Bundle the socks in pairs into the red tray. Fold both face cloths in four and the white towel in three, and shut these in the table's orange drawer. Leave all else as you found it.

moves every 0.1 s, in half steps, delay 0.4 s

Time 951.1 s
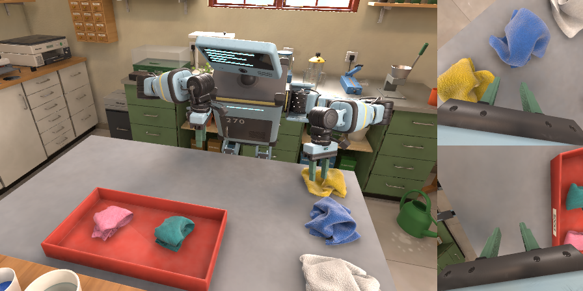C530 R486623463500600500478500402041e431586513 L591642439503596472407492463043e656598490

L501526494490518492500
L500516498495512495500
hold
hold
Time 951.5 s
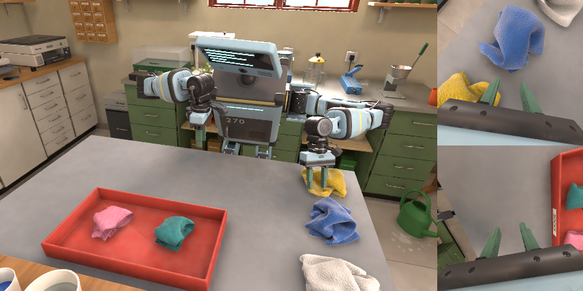C530 R486623463500600500478500402041e431586513 L591650437504592461402497482043e658602491

hold
L499510494489496498500
L500520490477494496500
L500526488471494497500e500508498
L499526486471494497500
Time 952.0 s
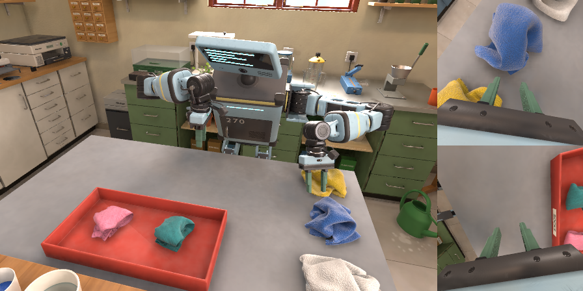C530 R486623463500600500478500402041e431586513 L591653436505591458401500489043e658603491

L499524484477496496500
L499524484483498497500
L501522484490500500500
L502518481494500499500
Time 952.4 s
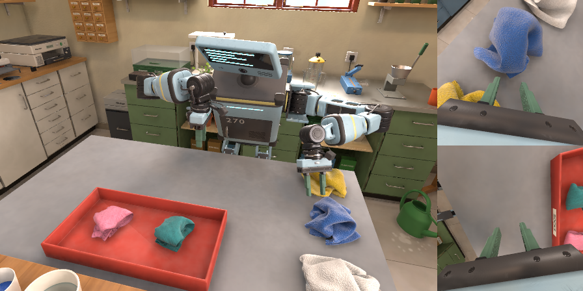C530 R486623463500600500478500402041e431586513 L591657435508584446401500486043e658605491

L504516479
L504516477498500498500
L504514479
L505512483498500500500
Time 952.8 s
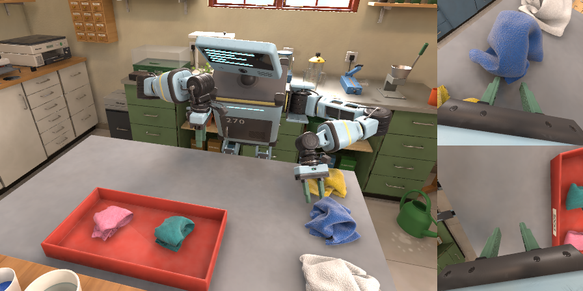C530 R486623463500600500478500402041e431586513 L591662430510576435401500484043e657608490

L502508489
L502508491
hold
hold
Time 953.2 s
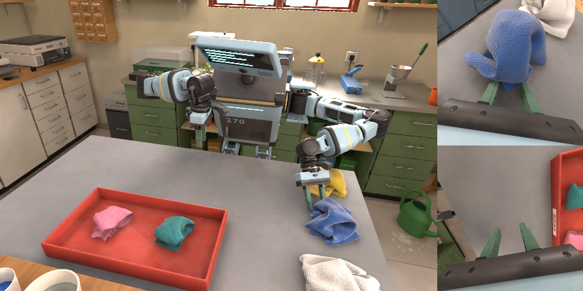C530 R486622463500600500478500402041e431586513 L592665426511575434401500484043e656609489

L503508495500500498495
hold
hold
L505506495
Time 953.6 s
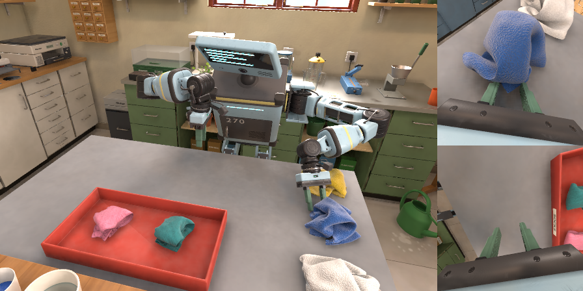C530 R486622463500600500478500402041e431586513 L592665426510574434401499484043e656610489

L505506495502498500490
L505506495502498498490
L504506497500498498500
L504506497500498500493
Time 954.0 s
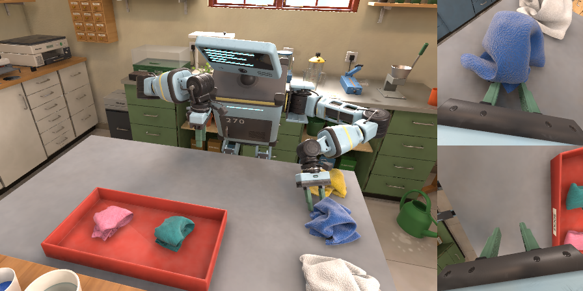C530 R486622463500600500478500402041e431586513 L591665426510574433401499485038e657610489

hold
hold
hold
L504506497502500498492
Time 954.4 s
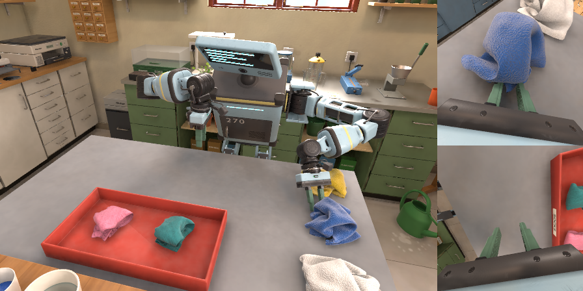C530 R486622463500600500478500402041e431586513 L591665425510574433401499485023e656610489

hold
hold
L504506499500498500500
L504506499500498500495
hold
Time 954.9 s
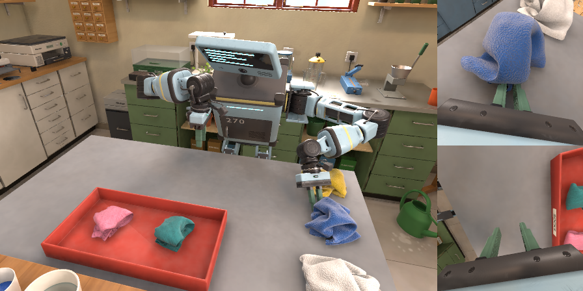C530 R486622463500600500478500402041e431586513 L591665425510574434401500484013e656610489

hold
hold
hold
hold
